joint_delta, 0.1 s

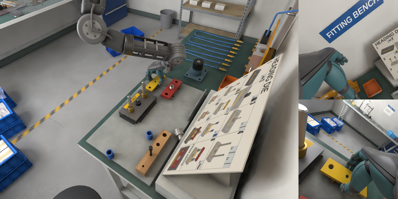R joints -1 34 -46 97 -131 98 42, 190 -213 34, 0 0 -100, -100 1 0, 41, tips 15 18 124, 24 73 126, 6 74 125, -10 40 66. L joints 92 16 -85 112 57 -97 92, 456 -57 496, 0 0 -100, -100 0 0, 96, tips 15 12 123, 21 -106 124, 4 -106 125, -13 -107 122. Torso joints 627. Camera 571 -803 658, -39 55 -74, 83 56 -3

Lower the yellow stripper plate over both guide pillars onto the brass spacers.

R500500500500500500500483t502527494i499487497m500489497r500500497
